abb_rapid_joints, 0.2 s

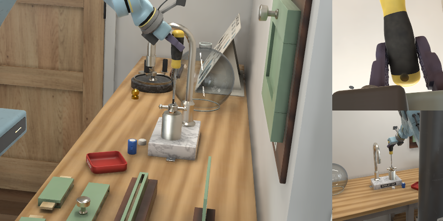R joints -25 28 -46 97 67 53 79, 679 3 1141, 71 33 -63, -40 91 3, 32. Torso joints 509. Base. Camera 791 -1356 1415, -9 94 -32, 99 12 6
MoveAbsJ [-25.3,27.5,-45.8,97.1,67.1,52.7,79.4], vmax, fine, tool0;
g_MoveTo 32.2;
Set_torso [509.1];
Set_base [0.0,0.0,0.0];

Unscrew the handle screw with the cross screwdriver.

MoveAbsJ [-27.3,30.7,-49.8,90.3,49.7,59.0,92.8], vmax, fine, tool0;
g_MoveTo 0.9;
Set_base [-0.2,0.0,0.0];
